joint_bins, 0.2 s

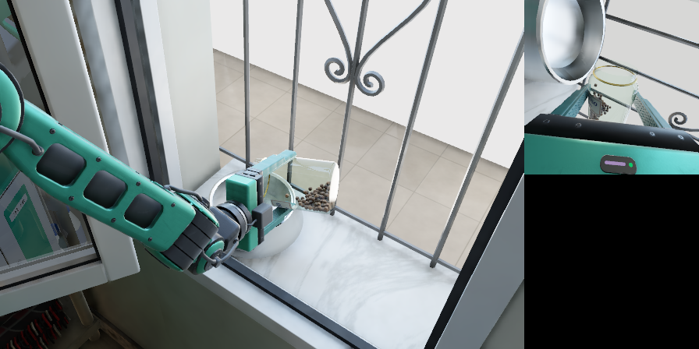R joints -14 32 -31 126 -28 -50 -112, 983 -113 147, 96 2 -26, 25 22 94, 99. Camera 385 -485 840, 58 42 -69, 59 -80 1

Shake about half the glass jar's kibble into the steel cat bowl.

123 129 128 130 139 120 129 177
